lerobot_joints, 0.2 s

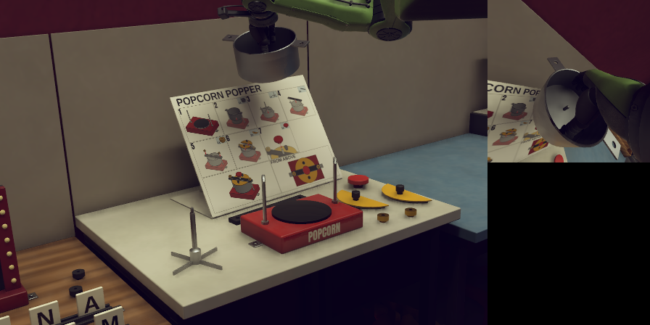R joints 3 56 115 -115 79, 392 -537 350, -7 -33 -94, 14 -94 32, 96, tips 13 -7 122, 21 118 116, 4 112 119, -11 115 115. Torso joints 932. Base. Camera 201 946 528, 16 -95 -28, -99 -15 -5
{"j1.pos": 2.9, "j2.pos": 56.0, "j3.pos": 114.7, "j4.pos": -114.6, "j5.pos": 78.8, "grip.pos": 100, "thumb_x.pos": 12.5, "thumb_y.pos": -7.3, "thumb_z.pos": 122.1, "index_x.pos": 20.8, "index_y.pos": 117.9, "index_z.pos": 116.0, "middle_x.pos": 3.7, "middle_y.pos": 112.1, "middle_z.pos": 119.0, "ring_x.pos": -11.2, "ring_y.pos": 115.4, "ring_z.pos": 114.9, "t1.pos": 932.3, "forward.pos": 0.0, "left.pos": 0.0, "turn_left.pos": 0.0}

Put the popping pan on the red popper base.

{"j1.pos": 2.8, "j2.pos": 56.2, "j3.pos": 114.9, "j4.pos": -114.8, "j5.pos": 78.8, "grip.pos": 100, "thumb_x.pos": 14.9, "thumb_y.pos": -26.5, "thumb_z.pos": 114.5, "index_x.pos": 20.9, "index_y.pos": 120.8, "index_z.pos": 115.0, "middle_x.pos": 3.6, "middle_y.pos": 122.0, "middle_z.pos": 115.1, "ring_x.pos": -12.8, "ring_y.pos": 123.0, "ring_z.pos": 111.2, "t1.pos": 932.4, "forward.pos": 0.0, "left.pos": 0.0, "turn_left.pos": 0.1}
